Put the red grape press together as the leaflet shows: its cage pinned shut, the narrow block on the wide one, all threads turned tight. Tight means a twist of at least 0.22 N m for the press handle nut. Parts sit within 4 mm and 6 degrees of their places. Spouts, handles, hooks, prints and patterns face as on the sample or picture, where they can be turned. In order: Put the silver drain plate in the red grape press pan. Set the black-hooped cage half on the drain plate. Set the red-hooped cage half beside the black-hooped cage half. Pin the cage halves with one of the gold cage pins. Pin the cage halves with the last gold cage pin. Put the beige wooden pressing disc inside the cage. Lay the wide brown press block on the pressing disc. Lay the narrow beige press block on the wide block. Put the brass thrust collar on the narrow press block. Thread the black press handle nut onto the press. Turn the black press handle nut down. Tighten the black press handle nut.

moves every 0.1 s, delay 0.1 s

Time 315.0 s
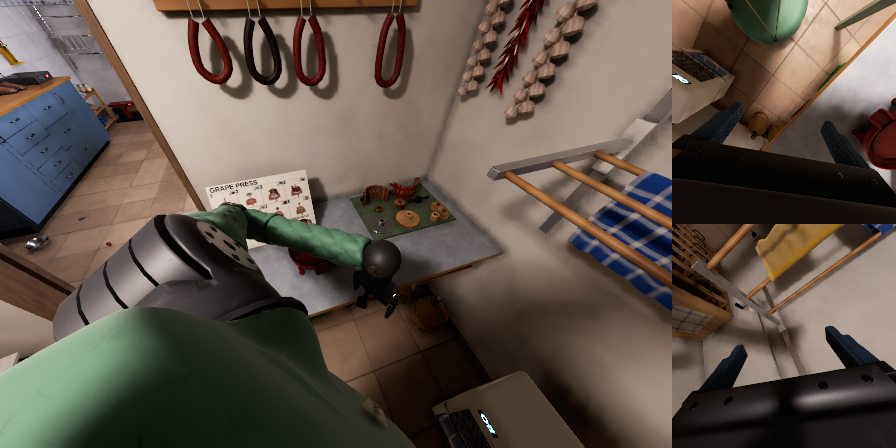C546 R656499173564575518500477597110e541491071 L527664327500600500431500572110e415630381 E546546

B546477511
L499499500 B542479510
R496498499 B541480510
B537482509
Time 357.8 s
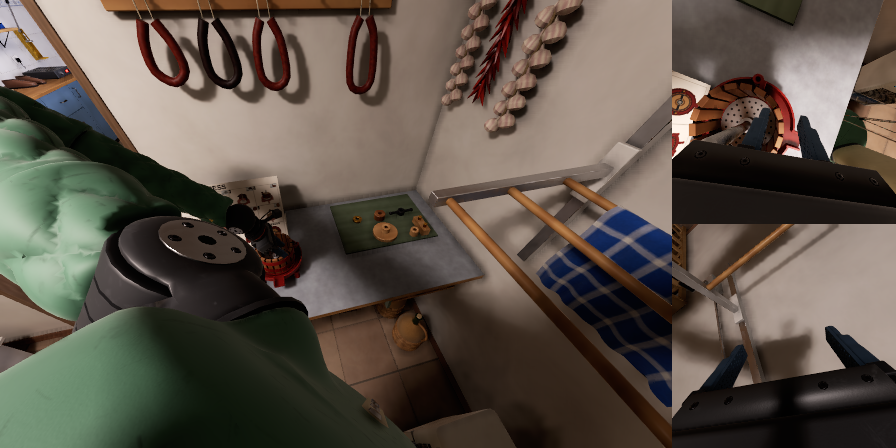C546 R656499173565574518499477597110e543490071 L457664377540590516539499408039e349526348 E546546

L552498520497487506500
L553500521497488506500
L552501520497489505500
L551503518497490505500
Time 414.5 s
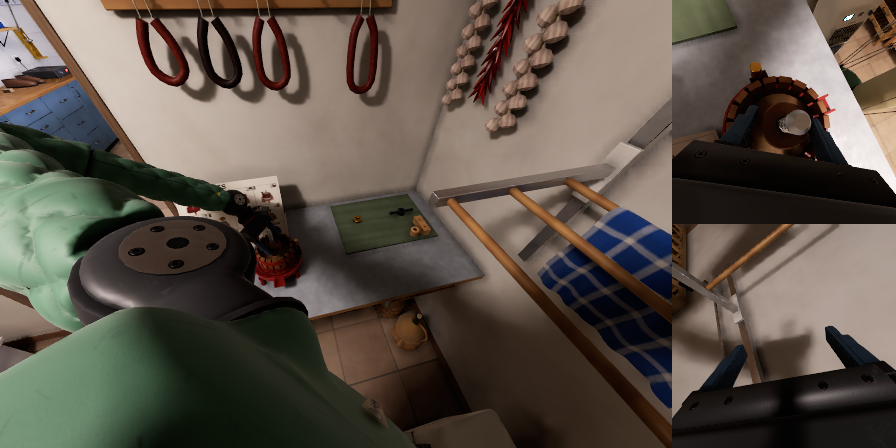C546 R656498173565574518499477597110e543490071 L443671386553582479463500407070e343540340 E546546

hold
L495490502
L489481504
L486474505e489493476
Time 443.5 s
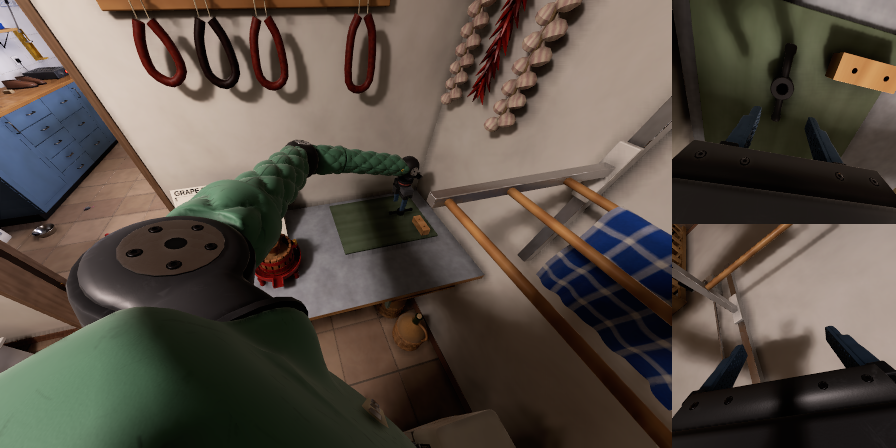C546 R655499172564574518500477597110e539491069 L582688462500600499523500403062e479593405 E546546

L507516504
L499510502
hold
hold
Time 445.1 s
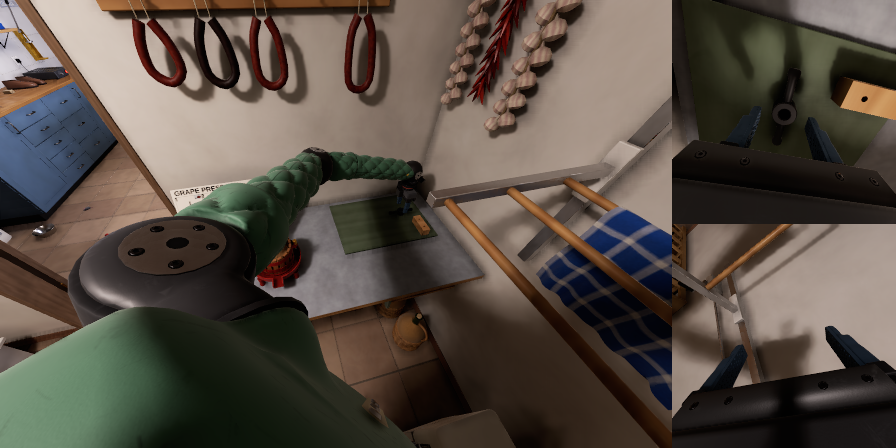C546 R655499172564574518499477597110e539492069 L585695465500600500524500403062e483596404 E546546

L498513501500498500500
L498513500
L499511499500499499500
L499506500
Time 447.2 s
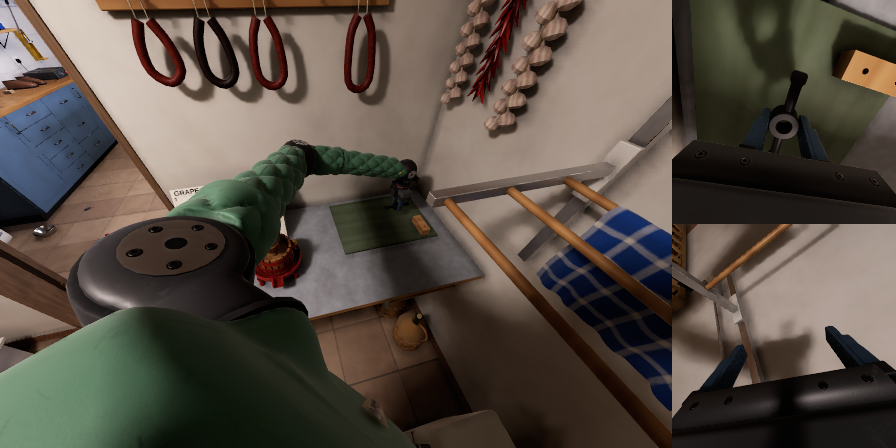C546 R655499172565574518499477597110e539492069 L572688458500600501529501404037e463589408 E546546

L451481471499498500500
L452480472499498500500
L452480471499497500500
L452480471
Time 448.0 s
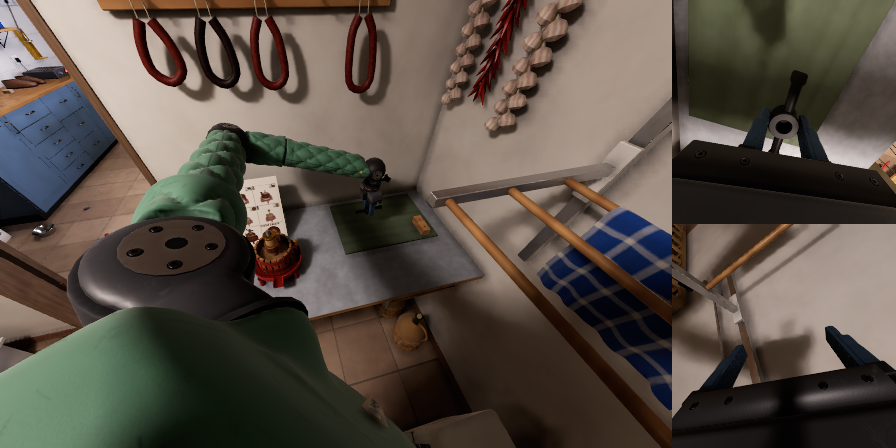C546 R655499172565574518499477597110e540491069 L535673436501600501535501406037e423578405 E546546

L452480471499498500500
L452479471499498500500
L453480471499497501500
L452479471
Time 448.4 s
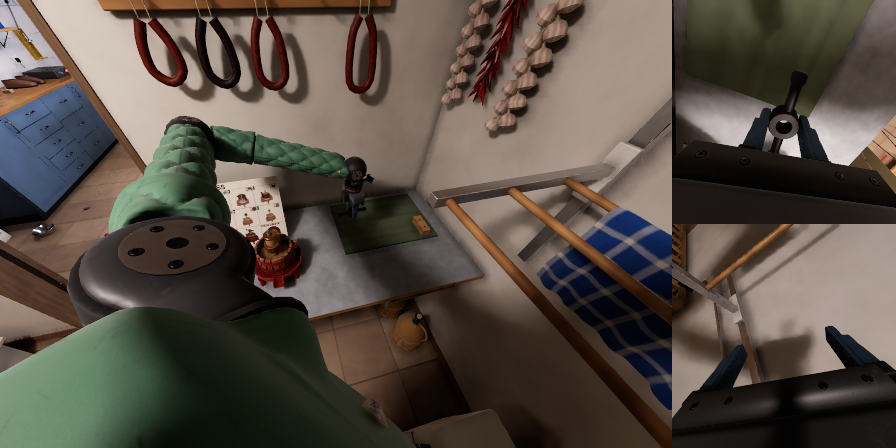C546 R656499172565574518499477597110e541491070 L516666425501600500538500407037e402570398 E546546

L453479471500498500500
L454480471500498500500
L452480471500497500500
L453479471
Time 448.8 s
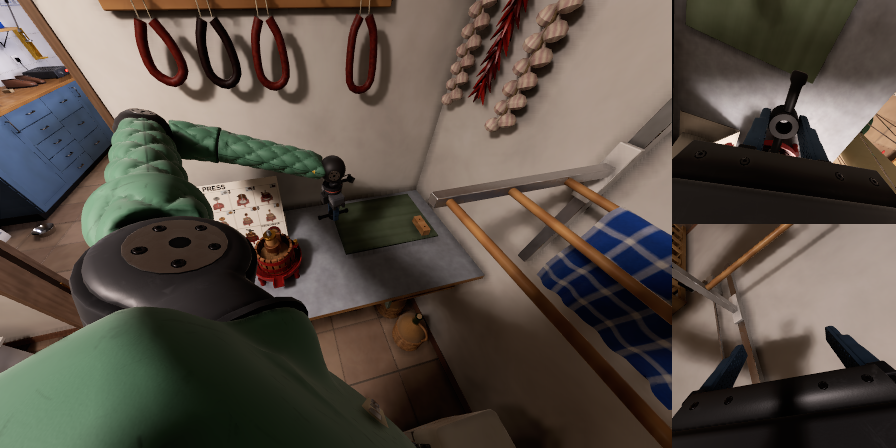C546 R656499173565574518499477597110e542491070 L496658413500600501541500409037e383562387 E546546

L452479471499498500500
L453480471499498501500
L452480471500497501500e459477458
L453479471e461480454
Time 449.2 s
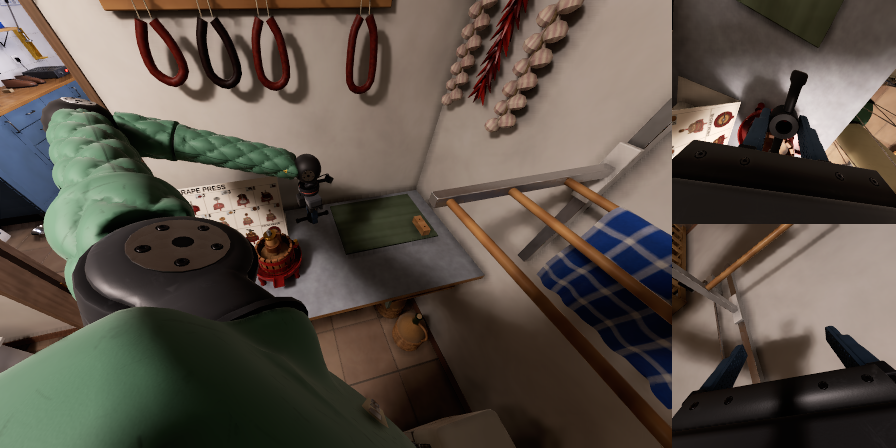C546 R656499173565574518499477597110e542491070 L477651402500600500544500410037e365552373 E546546

L453480471500498500500
L452484470499498500500
L452488470499498500500
L454493471500498500500e473475448
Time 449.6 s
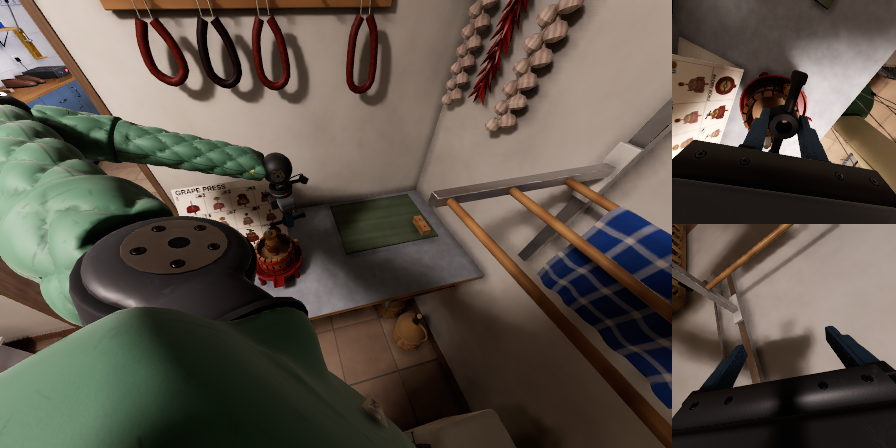C546 R656498173565574518499477597110e543490071 L454643389500600500547500412037e347539348 E546546

L457497474500498500500e478480451
L467500480500498500500e484484462
L478501486e491488475
L490500493e496493488
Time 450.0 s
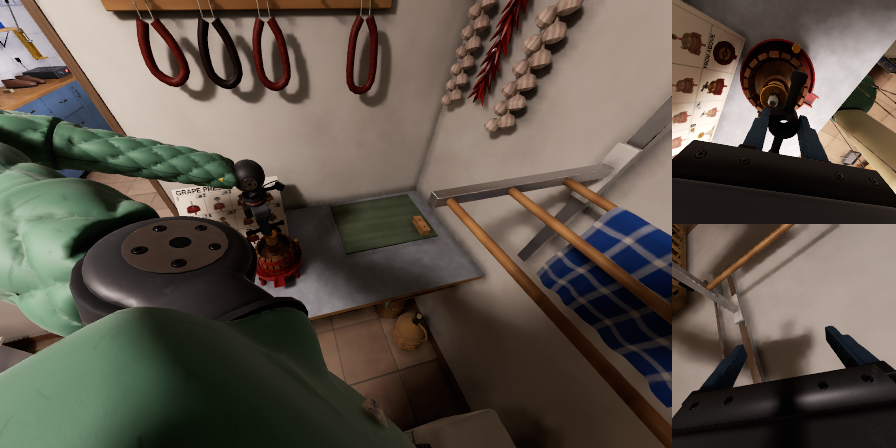C546 R656499173565574518499477597110e543491071 L441644381501600500549500413037e340533334 E546546

Le500499497
hold
hold
hold
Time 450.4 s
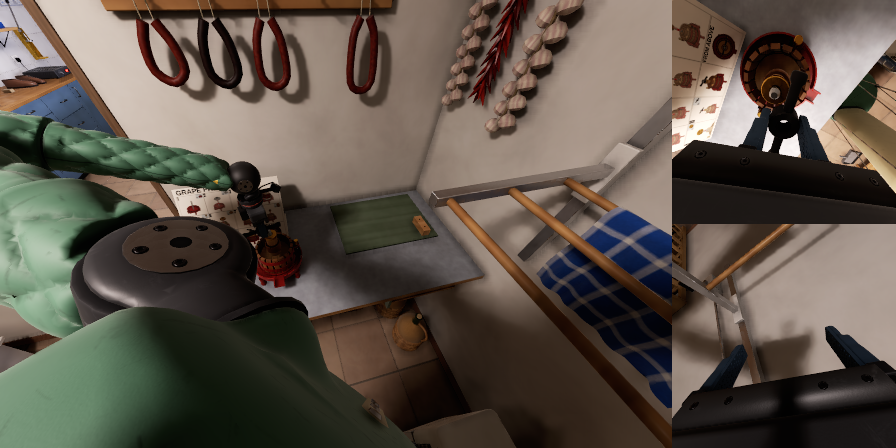C546 R656499173565574518499477597110e543490071 L439644380500600500549500413037e339531330 E546546

hold
L502497499
hold
L502498499
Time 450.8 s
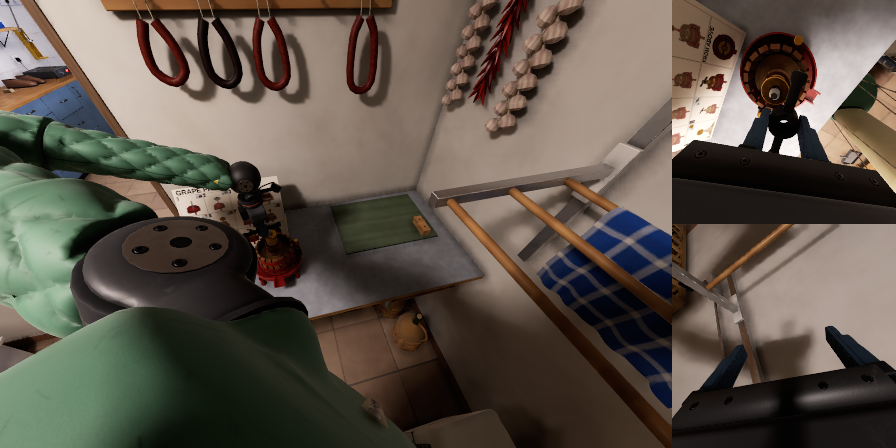C546 R656499173565574518499477597110e543490071 L439644380501600500549500413037e339531331 E546546

hold
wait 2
L503498505500498500500
L504499511500496500500
L505501515500496500500
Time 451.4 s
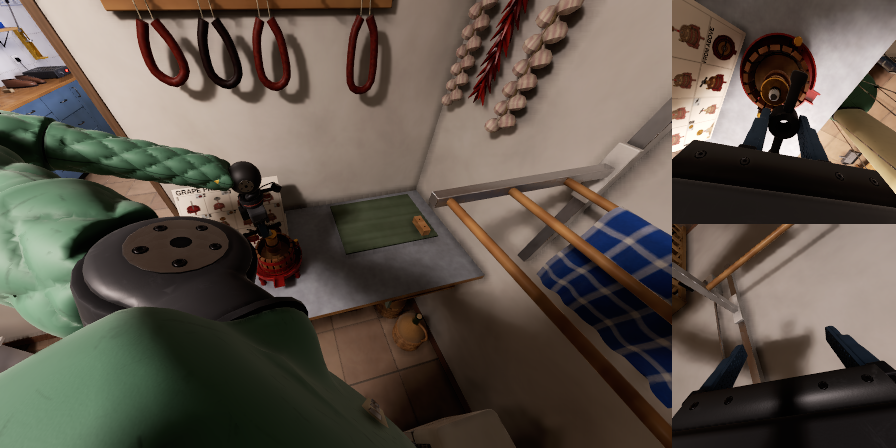C546 R656499173565574518499477597110e543490071 L440644381501600500550500413037e339532332 E546546

L505503514500496501500
L504504509
L502505504
L501505500
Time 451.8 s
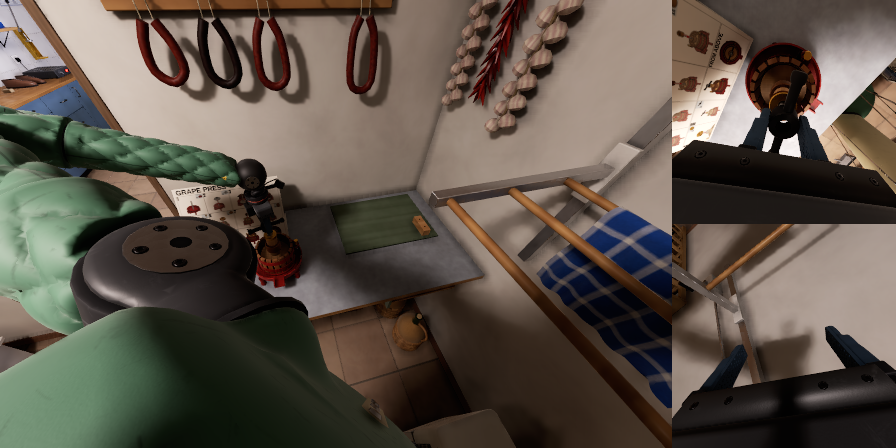C546 R656499173565574518499477597110e543490071 L441646386500600500554500416037e341534337 E546546

L501506498
L501506498
L500505499
L501503499e499505500
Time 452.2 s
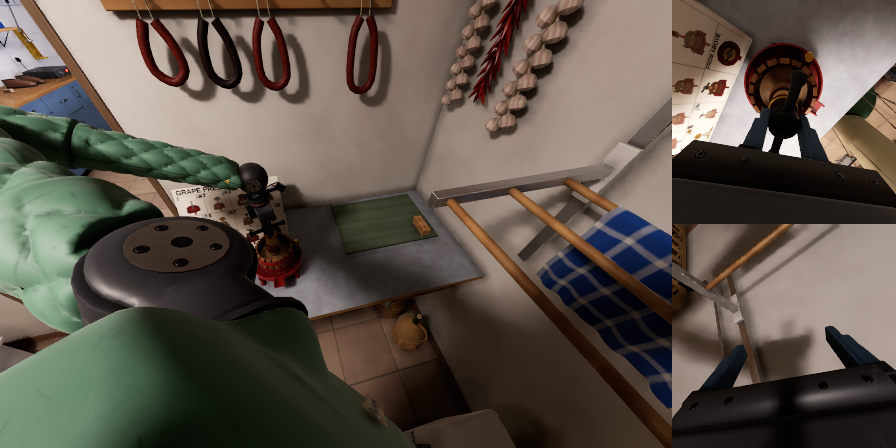C546 R656499173565574518499477597110e543491071 L441649387500600500554500416038e342534339 E546546

Le498503499
hold
hold
L501499498500522500500
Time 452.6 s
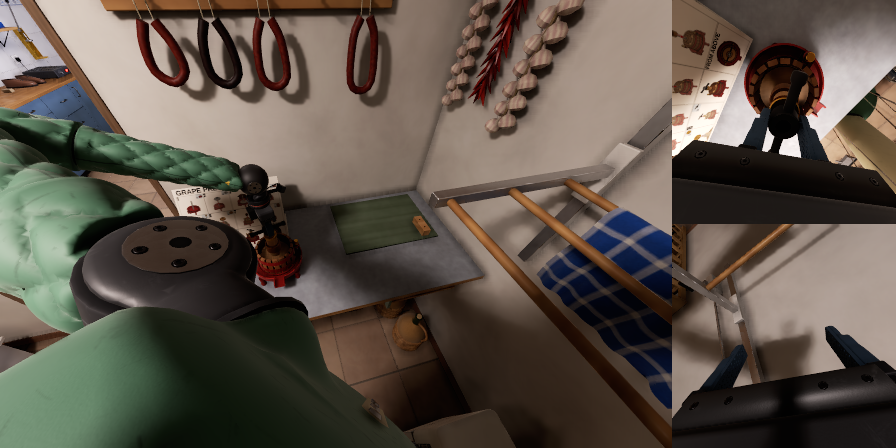C546 R656499173565574518499477597110e543491071 L441650387500600500554500416037e342536339 E546546

L501499498500545500500e501495501
L501499498500556500500
L501499499500557500500e503494503
L501499499500557500500
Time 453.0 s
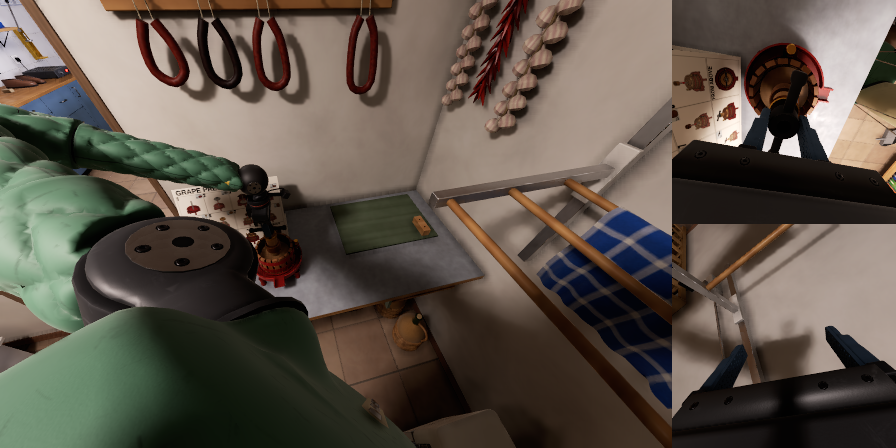C546 R656499173565574518499477597110e543491071 L441650387500600500507500400037e343534339 E546546

L501499499500557500500e503495503
L501498499500556500500
L501498499500556500500e502494502
L501498499500555500500
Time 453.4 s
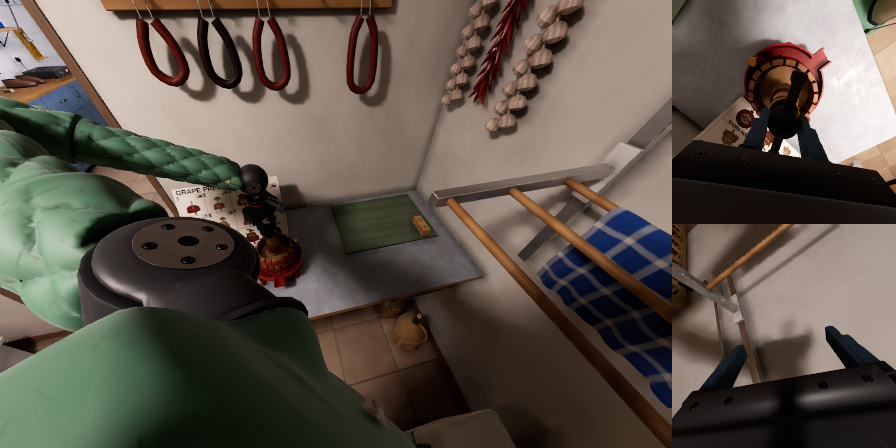C546 R656499173565574518499477597110e543490071 L441650387500600500431500428037e344531341 E546546

L501499499500551500514e503496503
L501499499500533500500
L501499499500512500500
hold
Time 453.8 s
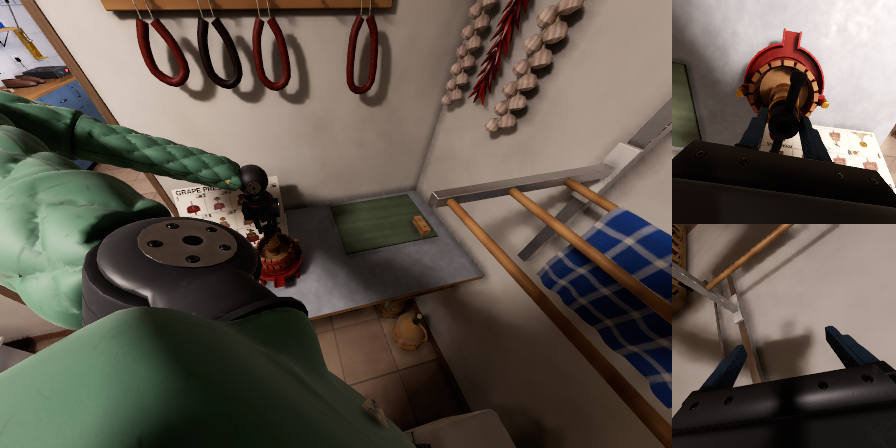C546 R656499173565574518499477597110e543491071 L441650387500600500401500489051e345529342 E546546

L501498499500500500500
hold
hold
L500499500
hold
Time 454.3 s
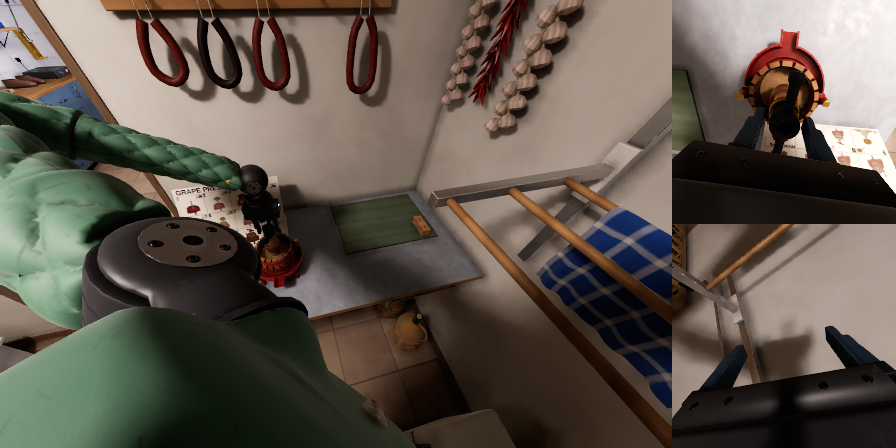C546 R656499173565574518499477597110e543490071 L441650387500600500401500489051e345529342 E546546

hold
hold
L501488499
L502479500500500500460
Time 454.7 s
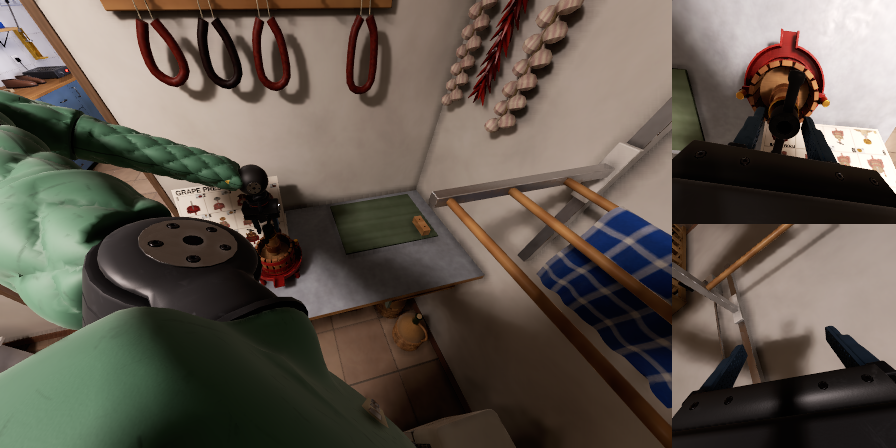C546 R656499173565574518499477597110e543490071 L441649387500600500401500489051e345528341 E546546

L508478502500500500460
L516485504500500500460
L524492507e507515518
L528498508500499500469
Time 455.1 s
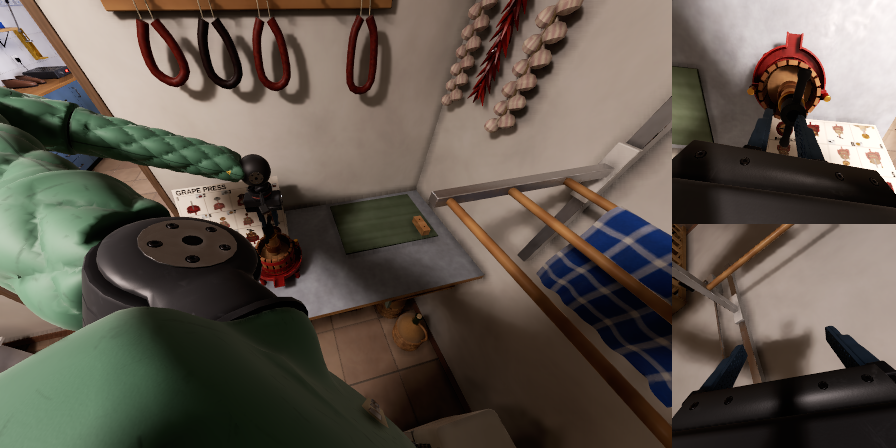C546 R656499173565574518499477597110e543491071 L445643389500600500401500489020e345528342 E546546

L522504500500496500500
L511509490500493500500
L502512481500491500500
L497512476500490500500
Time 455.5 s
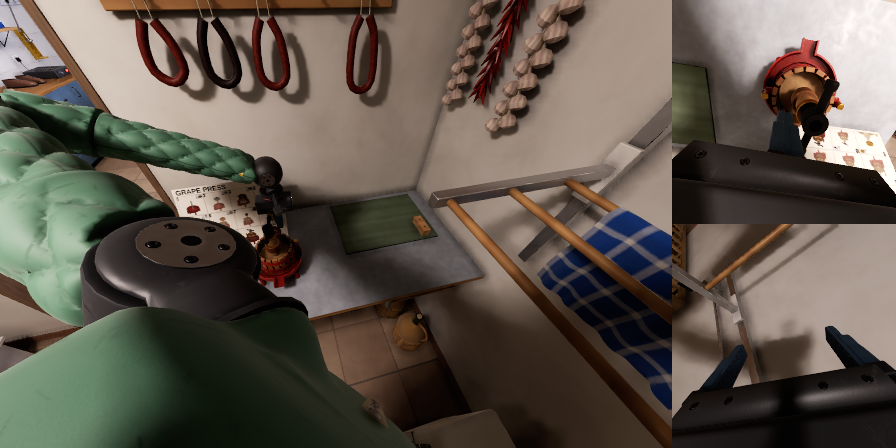C546 R656499173565574518499477597110e543490070 L452646387500600500402500482000e348533348 E546546

L491509475500488500500
L485505477500487500500
L478501482500487500500e489489476
L474500488500486500500
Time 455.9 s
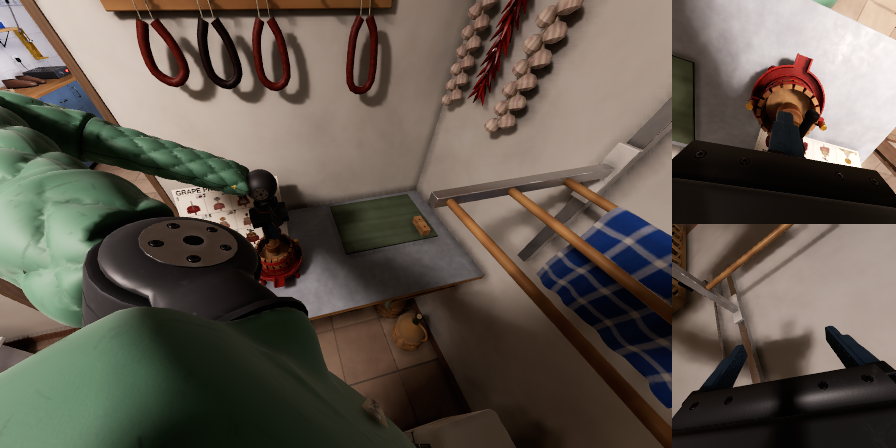C546 R656499173565574518499477597110e543490071 L446650377500600500407500463000e345529343 E546546

L470499497500485500500
L468499505500484500500
L471499515500483500500
L477499524500483501500e496499491
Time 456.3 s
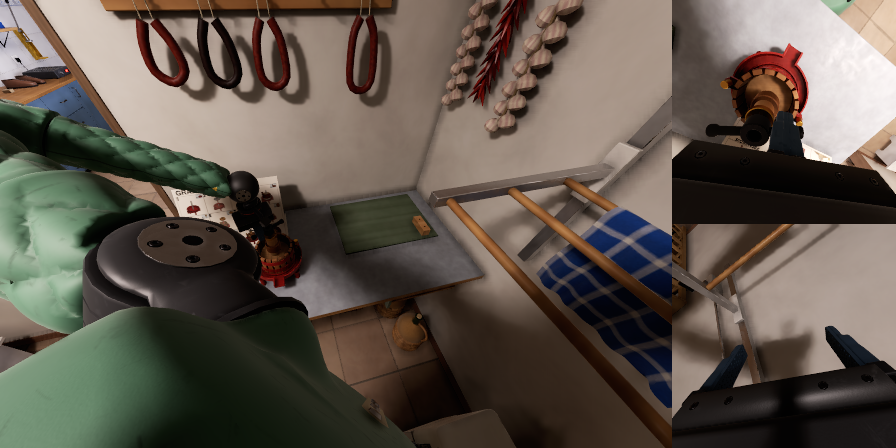C546 R656499173565574518499477597110e543490071 L435650378501600500416500445000e342525335 E546546

L488499531500484501500e499508502
L498500534500483500500
L510500532500483500500
L519499529500483501500
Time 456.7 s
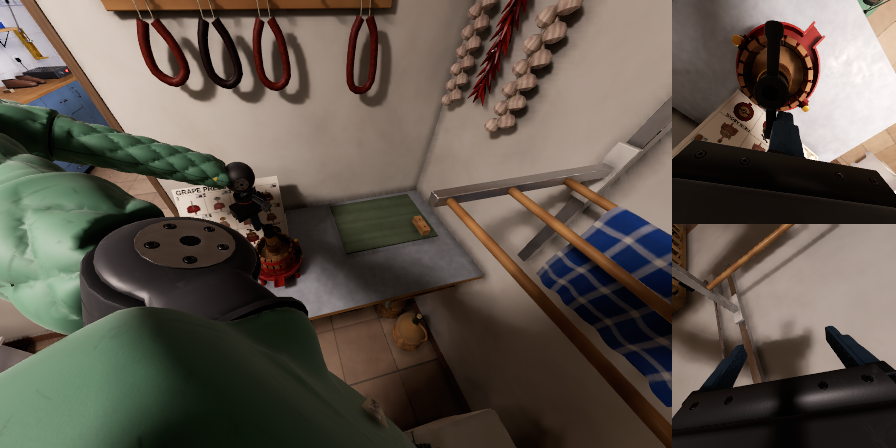C546 R656499173565574518499477597110e543490071 L431650391501600500433500426000e342526334 E546546

L529499521501483501500
L534499510501484500500
L535499498501484500500e508517521
L532499487500483500500
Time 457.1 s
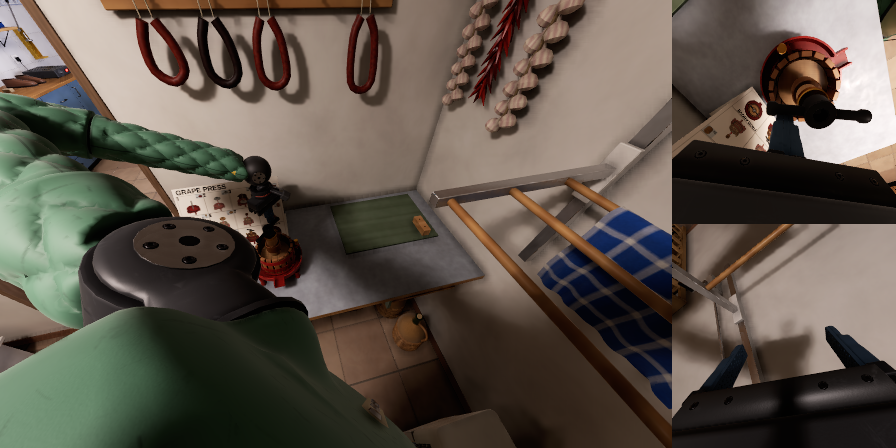C546 R656499173565574518499477597110e543490070 L444650397500600500455500411000e347535347 E546546

L527499476500483500500
L519499469500483500500
L507499466500483500500
L496499466500483500500
